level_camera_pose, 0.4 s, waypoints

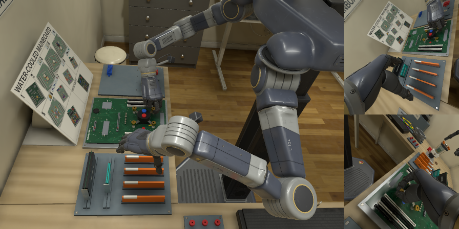R 10 782 788, 1 100 0, 33 -1 -94, 3, tips 19 37 124, 23 50 124, 11 60 126, -10 43 56, -22 41 51. L -14 633 437, 0 100 0, 75 0 -66, 96, tips 15 12 123, 21 -106 124, 4 -106 125, -13 -107 122, -28 -104 102. Base. Camera 825, 8 72 69, 99 -10 0
R503696447501600500533499406003t500500500i500500500m500500500r500500500l500500500 L497658359500600500575500434096t500500500i500500500m500500500r500500500l500500500 B500500500

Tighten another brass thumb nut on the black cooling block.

R502696447500600500549500413011t500496499i500505500m501505499l501499501 L496658359500600500575500434096
